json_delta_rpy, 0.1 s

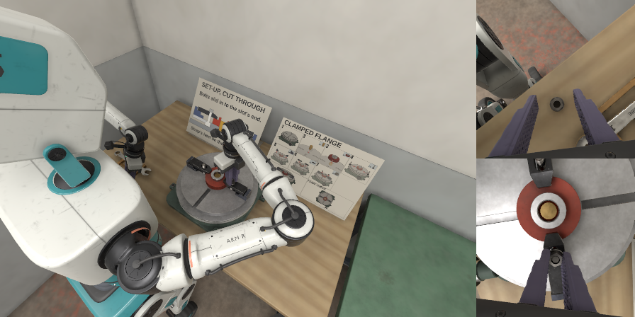R 437 -155 168, 1 0 -100, 98 -20 1, 18. L 208 236 51, -36 18 -91, 44 90 1, 54. Base. Camera 59 -430 862, 53 36 -77, 61 -79 6

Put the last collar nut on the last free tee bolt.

{"right": {"position": {"x": 0.4, "y": -0.1, "z": -0.1}, "rotation": {"roll": 0.0, "pitch": 0.1, "yaw": -12.3}, "grip": 0.00}}
